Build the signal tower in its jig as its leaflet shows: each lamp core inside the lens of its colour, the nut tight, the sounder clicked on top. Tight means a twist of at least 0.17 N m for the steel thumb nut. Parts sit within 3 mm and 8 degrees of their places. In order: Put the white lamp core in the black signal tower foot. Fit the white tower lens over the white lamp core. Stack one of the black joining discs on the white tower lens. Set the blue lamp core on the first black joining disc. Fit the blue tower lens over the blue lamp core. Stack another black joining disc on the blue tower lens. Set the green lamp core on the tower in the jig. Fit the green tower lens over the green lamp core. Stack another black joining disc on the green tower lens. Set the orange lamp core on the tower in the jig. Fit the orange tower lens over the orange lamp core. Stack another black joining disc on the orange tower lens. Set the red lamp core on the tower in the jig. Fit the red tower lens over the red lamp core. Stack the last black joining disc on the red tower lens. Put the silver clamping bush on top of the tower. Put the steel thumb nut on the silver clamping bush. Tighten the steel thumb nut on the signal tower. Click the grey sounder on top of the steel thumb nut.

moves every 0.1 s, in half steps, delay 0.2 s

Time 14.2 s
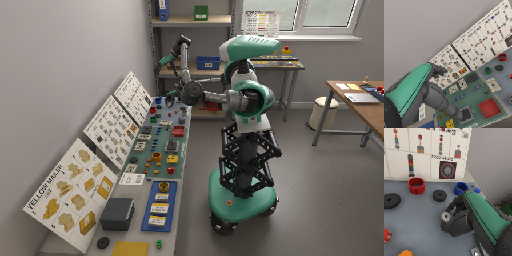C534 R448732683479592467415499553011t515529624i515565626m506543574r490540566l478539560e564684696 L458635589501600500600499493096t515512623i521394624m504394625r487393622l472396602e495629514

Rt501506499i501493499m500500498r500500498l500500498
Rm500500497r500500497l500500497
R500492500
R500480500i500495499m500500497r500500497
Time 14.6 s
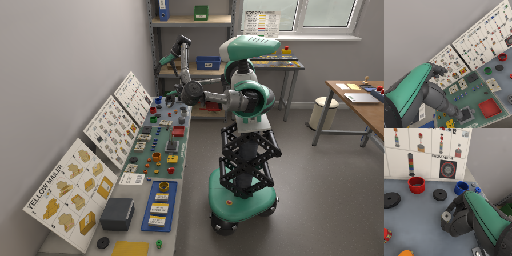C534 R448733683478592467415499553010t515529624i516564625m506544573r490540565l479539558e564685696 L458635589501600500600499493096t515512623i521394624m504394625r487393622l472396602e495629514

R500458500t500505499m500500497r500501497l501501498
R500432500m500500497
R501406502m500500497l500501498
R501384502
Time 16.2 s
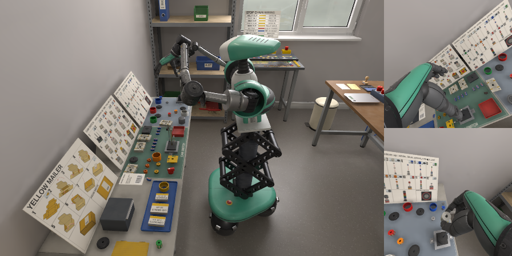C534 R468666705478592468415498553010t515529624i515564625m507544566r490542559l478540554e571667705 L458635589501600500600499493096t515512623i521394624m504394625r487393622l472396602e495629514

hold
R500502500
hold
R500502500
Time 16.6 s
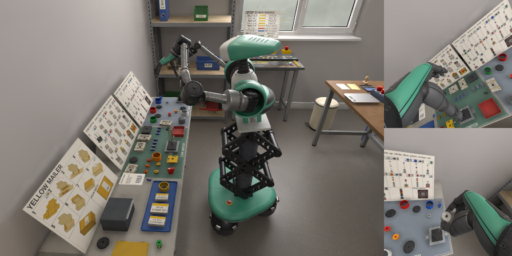C534 R472666709478592467415499553010t515529624i515564625m507544566r490542559l478540554e572671704 L458635589501600500600499493096t515512623i521394624m504394625r487393622l472396602e495629514

R499510503502500499500
R499518503503500501500
R498526501503500501500
R500532500
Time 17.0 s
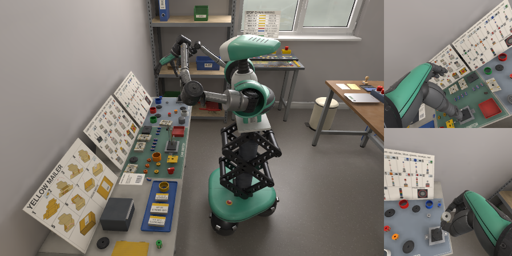C534 R472666710479592468415499553010t515529624i515564625m507544566r490542559l478540554e572671704 L458635589501600500600499493096t515512623i521394624m504394625r487393622l472396602e495629514

R500554500
R500578500
R500598500
R500604500
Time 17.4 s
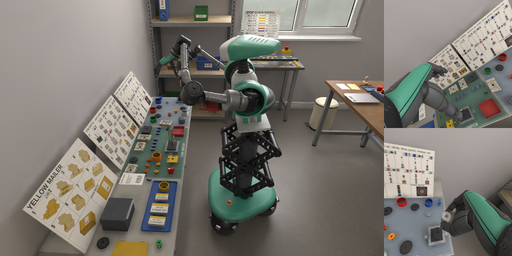C534 R471676710478593469415498553010t515529624i515564625m507544566r490542559l478540554e574675702 L458635589501600500600499493096t515512623i521394624m504394625r487393622l472396602e495629514

R502608499
R502608499
R502608499
R500602500
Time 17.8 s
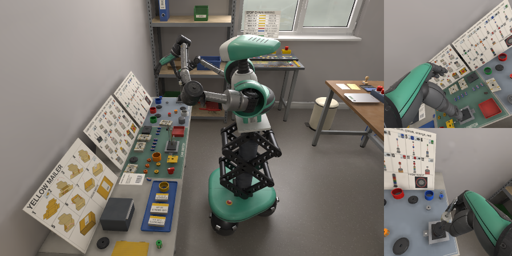C534 R471697710478592469415498553010t515529624i515564625m507544566r490542559l478540554e578686696 L458635589501600500600499493096t515512623i521394624m504394625r487393622l472396602e495629514

R500582500e516520483
R500558500t500503499i500496499
R500534500t500501500i500499500
R499516498t500499500i500501500
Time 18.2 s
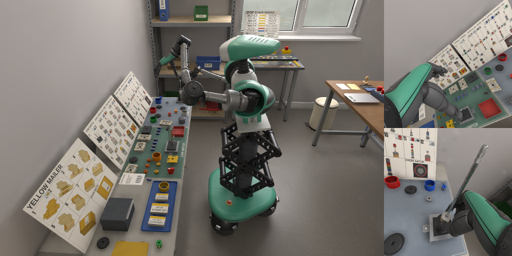C534 R471714710478592469415498553010t515529624i515564625m507544566r490542559l478540554e582692691 L458635589501600500600499493096t515512623i521394624m504394625r487393622l472396602e495629514

R501504497t500499500i500502500
R502500499t500498500i500502500
Rt500497500i500503500
Rt500494500i500506500m500500501r500500501l500500501
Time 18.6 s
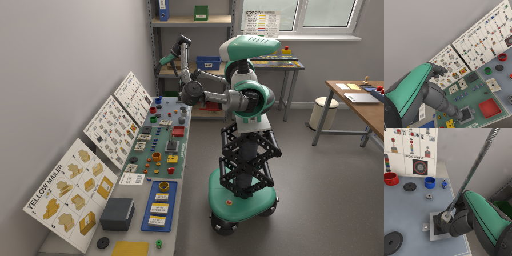C534 R471718710478592469415498553012t515528624i515565626m507544566r490542559l478540554e582693690 L458635589501600500600499493096t515512623i521394624m504394625r487393622l472396602e495629514

Rt500494500i500507500m500499503r500499503l500499502
Rm500498504r500499505l500499504
Rm500500506r500499505l501499504
R508496512
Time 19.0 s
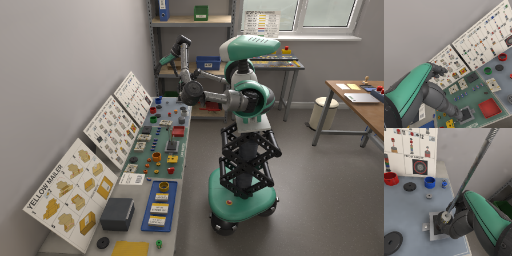C534 R471719710478592469415498553019t515523624i515571626m507543567r490541560l478540555e583693690 L458635589501600500600499493096t515512623i521394624m504394625r487393622l472396602e495629514

R522488536m500501503l501500502
R538482557r500500501
R548476568
R551480553500496500500t501499500i500501500
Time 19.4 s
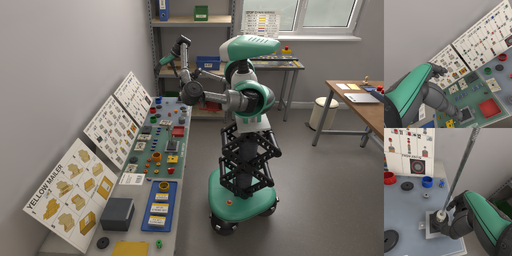C534 R474717714478592469416498553023t514521624i515573626m507543573r490540565l479539559e583693690 L458635589501600500600499493096t515512623i521394624m504394625r487393622l472396602e495629514

R548488520500492500500
R542500472500488500500t501497500i500502500m500500501
R535508427500484500500t500497500
R528516392499480498500t500496500i500504500
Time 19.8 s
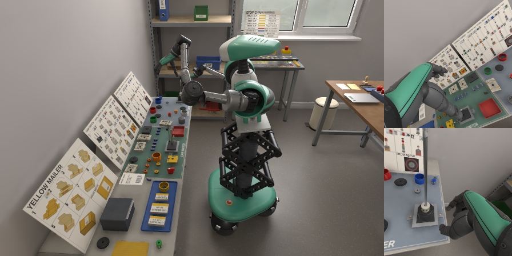C534 R484714722479592468414498551024t515520624i515574626m507543574r490540566l479539559e588692690 L458635589501600500600499493096t515512623i521394624m504394625r487393622l472396602e495629514

R522520375499476498500i500503500
R514520368497474499500t500496500i500504500
R501516365497474499500i500503500
R487512363497474499500t500495500i500504500
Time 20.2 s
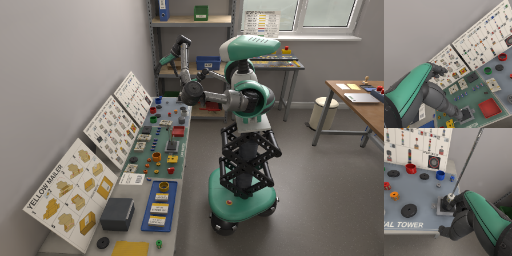C534 R489717701484593466408498538029t515516624i515578626m507543574r490540566l479539559e596696683 L458635589501600500600499493096t515512623i521394624m504394625r487393622l472396602e495629514

R474508365497472499500i500504500
R462504371497472499500t500496500i500504500
R455500379498474501500t500496500i500503500
R458506403500478500500i500503500
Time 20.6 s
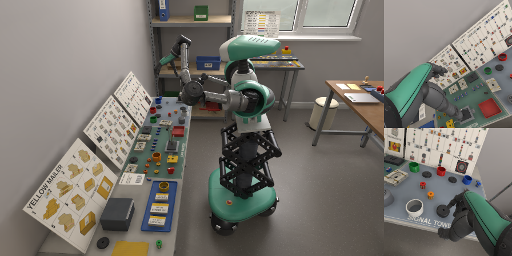C534 R487720674491592463402499520036t515511624i515583626m507543574r490540566l479539559e597698680 L458635589501600500600499493096t515512623i521394624m504394625r487393622l472396602e495629514

R470520432500484500500
R484524463
R493516486498498501500
hold
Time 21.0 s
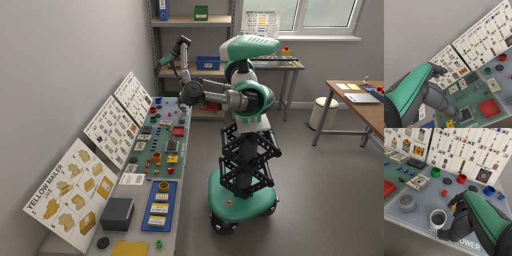C534 R480723656497592462400499507041t515508624i515586626m507543574r490540566l479539559e588699683 L458635589501600500600499493096t515512623i521394624m504394625r487393622l472396602e495629514

hold
R500498500
R499502498
R500514491
R500530482t500504500i500498500
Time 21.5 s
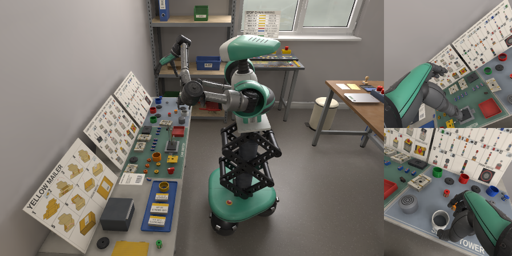C534 R479724655497592461400499507041t515508624i515586626m507543574r490540566l479539559e587700682 L458635589501600500600499493096t515512623i521394624m504394625r487393622l472396602e495629514

R501536484t500509500i500493500
R501534493t500511500i500489500
R502522499t500501500i500499500
Rt500505500i500495500m500500498r500500498l500500498
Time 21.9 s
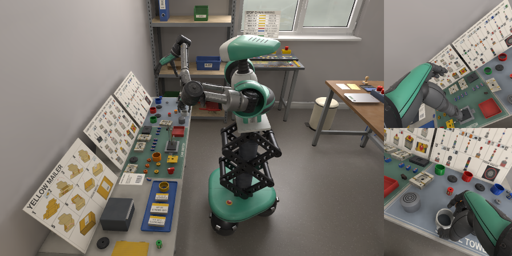C534 R479729652497592461400499506034t515513624i515582626m507543574r490540566l479539559e587701681 L458635589501600500600499493096t515512623i521394624m504394625r487393622l472396602e495629514

Ri500496499m500500497r500500497
Rt500506499m500500497l501500497
Rt501507499i501494499m500500497r500500497
R500492500m500500497r500500497l501501498
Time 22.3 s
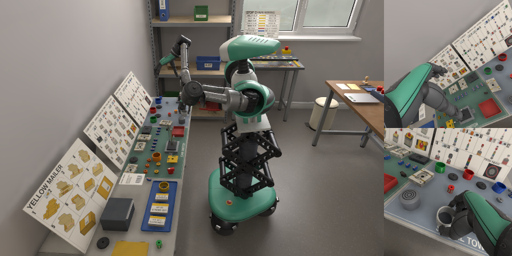C534 R479732652497592461400499507029t515517624i515578625m507543572r490540564l479539558e588701680 L458635589501600500600499493096t515512623i521394624m504394625r487393622l472396602e495629514

R500482500m500500497l500501498
R499460503t500505500m500500497r500501498
R498436510l500501498
R496416527
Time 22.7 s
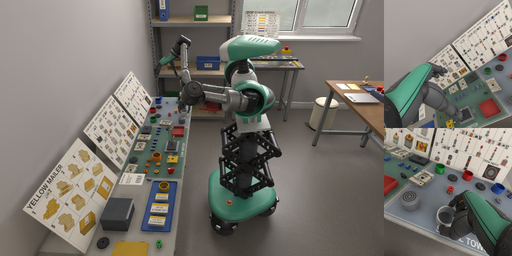C534 R479729652497592461400499507028t515518624i515578625m507543569r490540561l479540555e588701680 L458635589501600500600499493096t515512623i521394624m504394625r487393622l472396602e495629514

R493404548
R490396565
R489396575
R489398580
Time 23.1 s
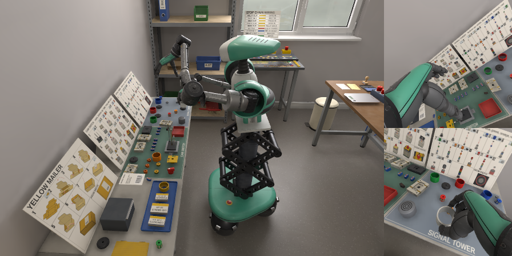C534 R478712659496592461400499507028t515518625i515577625m507543567r490541560l479541553e584698685 L458635589501600500600499493096t515512623i521394624m504394625r487393622l472396602e495629514

R489400580
R490400579
R490400579
R489398580
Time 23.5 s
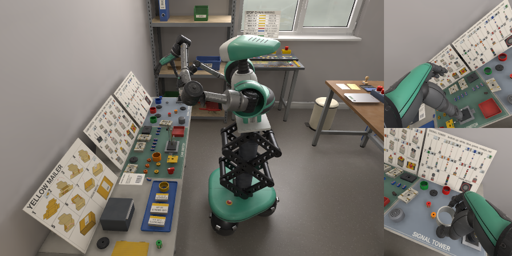C534 R476692675497592461400499506028t515518625i515577625m507543567r490541560l479541553e577690693 L458635589501600500600499493096t515512623i521394624m504394625r487393622l472396602e495629514

R489398580
R489410584
R488432591
R488458591e488434522
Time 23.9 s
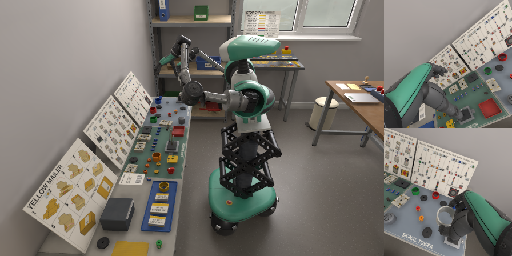C534 R474674689497592461400499506028t515518625i515577625m507543567r490541560l479541553e570678701 L458635589501600500600499493096t515512623i521394624m504394625r487393622l472396602e495629514

R488480582e496448515
R491496558
R497502529
hold
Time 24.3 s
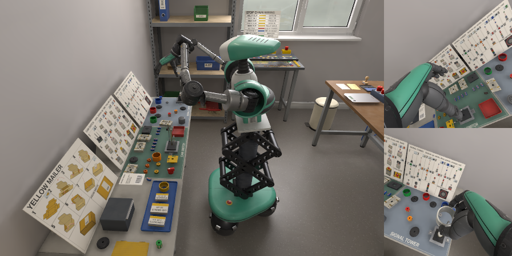C534 R472664708497592461400500506028t515518625i515577625m507543567r490541560l479541553e566664706 L458635589501600500600499493096t515512623i521394624m504394625r487393622l472396602e495629514

hold
hold
hold
hold
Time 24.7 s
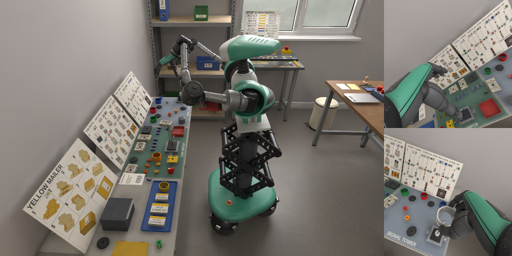C534 R471665710497592461400500506028t515518625i515577625m507543567r490541560l479541553e566663706 L458635589501600500600499493096t515512623i521394624m504394625r487393622l472396602e495629514

R499500498
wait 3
R500526500501500497500
R500554500
R500582500
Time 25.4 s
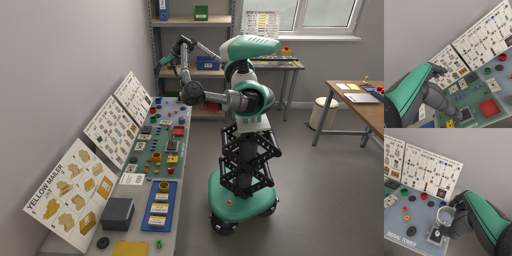C534 R471665710497592462400499507028t515518625i515577625m507543567r490541560l479541553e566663706 L458635589501600500600499493096t515512623i521394624m504394625r487393622l472396602e495629514

R500596500499500498500
R502604499
R502604499
R502604499
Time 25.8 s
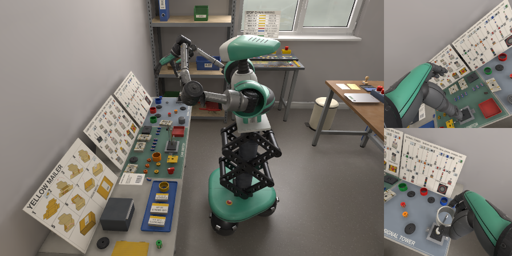C534 R471679710498592462400501507028t515518625i515577625m507543567r490541560l479541553e567671703 L458635589501600500600499493096t515512623i521394624m504394625r487393622l472396602e495629514

R500604500
R500602500
R500598500
R500580500
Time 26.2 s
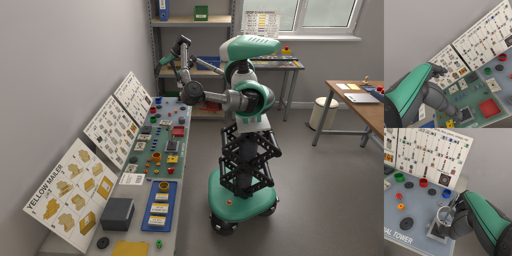C534 R471698710499592461400501507028t515518625i515577625m507543567r490541560l479541553e570681699 L458635589501600500600499493096t515512623i521394624m504394625r487393622l472396602e495629514

R502558499t501505499i500496500m500501499r500501499
R500530500t500502500i500499500m500501500r500500499e505504497
R499516498t500499500i500501500m500499500r500500501
R500504500t500498500i500501500m500499501r500500501
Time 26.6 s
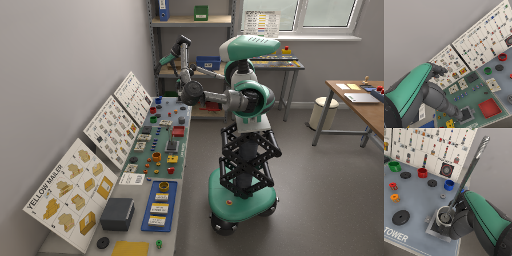C534 R471715711499592461400501507028t515518625i515577625m507543567r490541560l479541553e571687695 L458635589501600500600499493096t515512623i521394624m504394625r487393622l472396602e495629514

Rt500498500i500502500
Rt500497500i500503500
Rt500493500i500506500m500500501r500500501l500500501
Rt500492500i500506500m500500504r500499503l500499503
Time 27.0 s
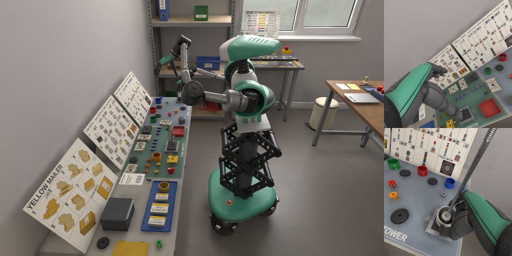C534 R471719710499592461400501507030t515516625i515579625m507543567r490541560l479541553e572687695 L458635589501600500600499493096t515512623i521394624m504394625r487393622l472396602e495629514

Rt500494500i500504500m500500505r500499504l500499504
Rm500501505r500499504l500499504
R501494515r500500502l501499503
R502486539r500500502l500500502
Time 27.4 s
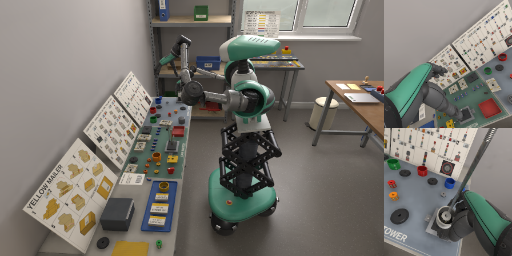C534 R471719710499592461400501507041t515508625i515586625m507543571r490540563l478540556e572687695 L458635589501600500600499493096t515512623i521394624m504394625r487393622l472396602e495629514

R495468556500504500500m500500501l500500501
R484448557500508500500l500500501
R467422546501516502500
R452402529503524501500
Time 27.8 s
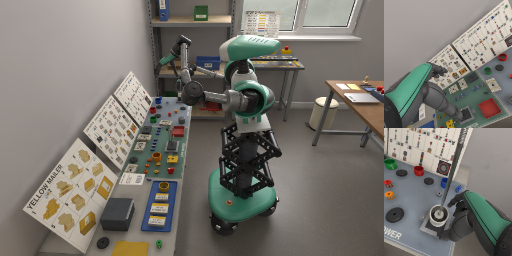C534 R471716717498592461400501508043t515507625i515586625m507544574r490540566l478539559e569684697 L458635589501600500600499493096t515512623i521394624m504394625r487393622l472396602e495629514

R439392513502530499500
R428390500500534500500
R417406482501534502500
R407430457501536502500
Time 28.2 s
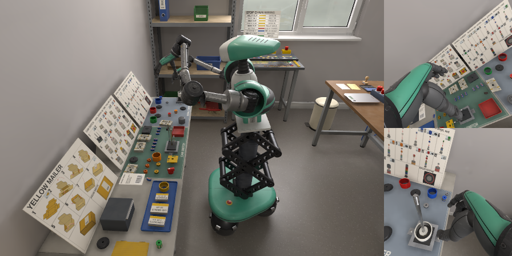C534 R462698724493592462402501522042t515507625i515586625m507544574r490540566l479539560e561676701 L458635589501600500600499493096t515512623i521394624m504394625r487393622l472396602e495629514

R401462433501536502500
R402490417501536502500
R416524408501534502500
R434558405502536504500
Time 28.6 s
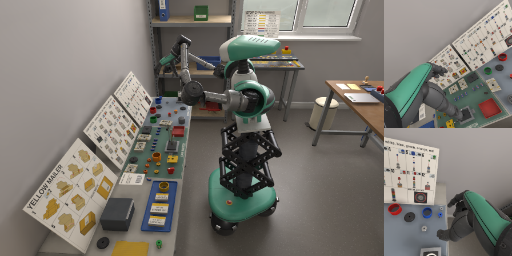C534 R444684717483592465411501545042t515507625i515586625m507544574r490540566l479539560e549671700 L458635589501600500600499493096t515512623i521394624m504394625r487393622l472396602e495629514

R460586412502536504500
R485606425501534502500
R499614436500532500500
R505618439500530500500
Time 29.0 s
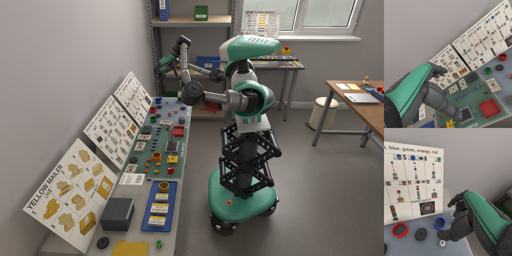C534 R431691701475592470422500563042t515507625i515586625m507544574r490540566l479539560e542678693 L458635589501600500600499493096t515512623i521394624m504394625r487393622l472396602e495629514

R505608448501526502500
R504592464501518502500
R504562480
R503530492500504500500
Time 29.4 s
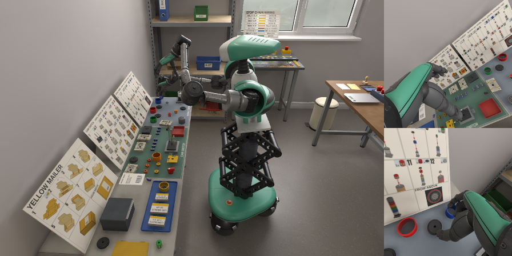C534 R430713689469592476438500578042t515507625i515586625m507544574r490540566l479539560e544689687 L458635589501600500600499493096t515512623i521394624m504394625r487393622l472396602e495629514

hold
R500498500
hold
hold
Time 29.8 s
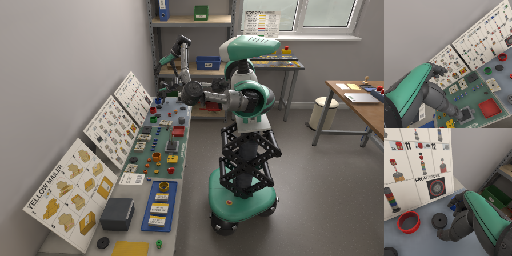C534 R430724685467592478443499582042t515507625i515586625m507544574r490540566l479539560e545692684 L458635589501600500600499493096t515512623i521394624m504394625r487393622l472396602e495629514

hold
hold
R501498502
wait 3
R492520493
R485542488
